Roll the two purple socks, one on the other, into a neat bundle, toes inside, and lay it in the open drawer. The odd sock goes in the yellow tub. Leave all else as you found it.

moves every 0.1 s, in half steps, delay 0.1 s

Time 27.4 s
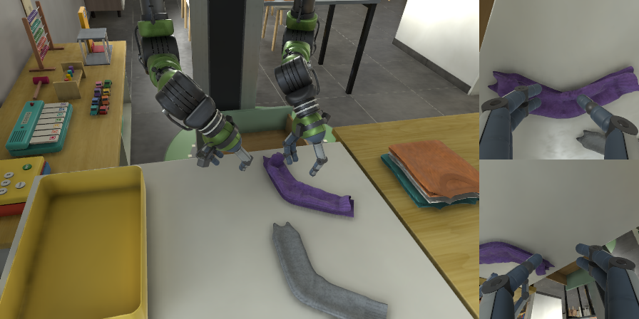C539 R500633409519591538411500545051t500466646i512533647m488533647e449594481 L548642422501600491561492422054t500536646i512465647m488465647e553598528

R468488445533504482500 L417508581501536496500
R477490459524504486500 L422508576501534496500
R486494476 L436506564501528496500
L452506551502520498500
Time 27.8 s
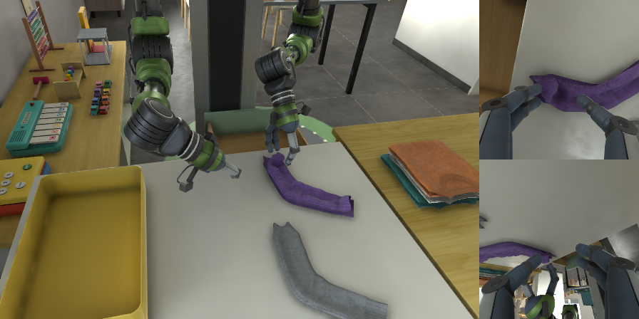C539 R495630399529579554412500547051t500466646i512533647m488533647e448588466 L535643434503600491545491411054t500536646i512465647m488465647e560596537

L469504532502512500500
hold
hold
L497502505
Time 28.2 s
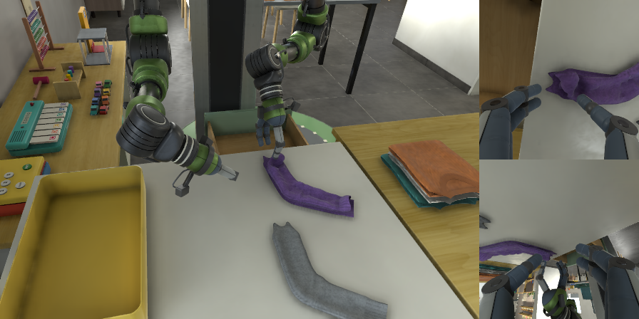C539 R494630398531577556412501548051t500466646i512533647m488533647e448587464 L529644440503600492536491407054t500536646i512465647m488465647e564595539

hold
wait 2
L503514504t500502500i500498500m500498500
R499500504502500500500 L507528503500502500500
L507544503502502500500
